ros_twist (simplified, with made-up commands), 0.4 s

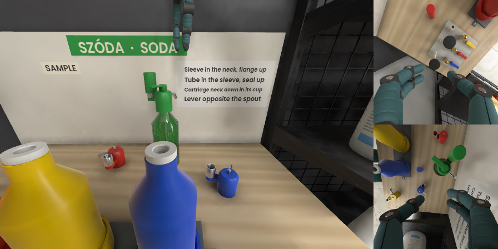R 569 3 366, -1 1 -100, 99 17 0, 44, tips 0 -31 146, 12 30 147, -12 29 146. L 413 625 254, -1 0 -100, -87 -50 1, 45, tips 0 31 145, 12 -30 146, -12 -31 147. Base. Camera 201 -1 301, 93 -1 -37, -1 -100 0

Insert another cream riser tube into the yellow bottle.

right_twist: {linear: {x: 0.000, y: 0.000, z: 0.000}, angular: {x: 0.00, y: 0.00, z: 0.00}}
right_gripper: {position: 0.043}
right_thumb: {thumb_x: 0.000, thumb_y: 0.000, thumb_z: 0.000}
right_index: {index_x: 0.000, index_y: 0.000, index_z: 0.000}
right_middle: {middle_x: 0.000, middle_y: 0.000, middle_z: 0.000}
left_twist: {linear: {x: 0.007, y: 0.000, z: -0.082}, angular: {x: 0.00, y: 0.00, z: 0.00}}
left_gripper: {position: 0.045}
left_thumb: {thumb_x: 0.000, thumb_y: 0.000, thumb_z: 0.000}
left_index: {index_x: 0.000, index_y: 0.000, index_z: 0.000}
left_middle: {middle_x: 0.000, middle_y: 0.000, middle_z: 0.000}
cmd_vel: {linear: {x: 0.000, y: 0.000}, angular: {z: 0.000}}
